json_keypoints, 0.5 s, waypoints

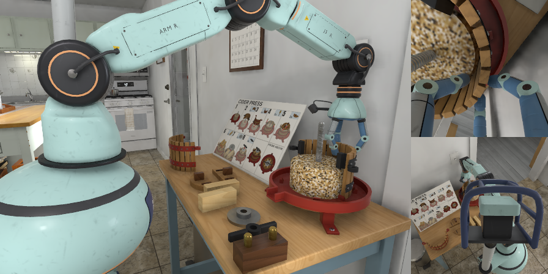R 650 -72 149, -4 -3 -100, 100 1 -4, 29, tips 0 -25 146, 18 12 145, -18 11 145. Base. Camera 42 -555 351, 35 91 -22, 93 -37 -2
{"arm": {"points": [655.7, -69.0, 269.3, 626.1, -72.5, 150.5, 674.5, -72.1, 148.4], "thumb": [0.0, -24.5, 145.7], "index": [17.9, 11.5, 145.0], "middle": [-17.7, 11.2, 144.9]}, "base": [0.0, 0.0, 0.000]}

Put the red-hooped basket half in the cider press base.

{"arm": {"points": [655.8, -69.0, 279.8, 623.9, -72.5, 161.1, 676.9, -72.1, 158.7], "thumb": [0.0, -24.7, 146.0], "index": [21.5, 12.0, 146.7], "middle": [-21.1, 12.2, 146.5]}}
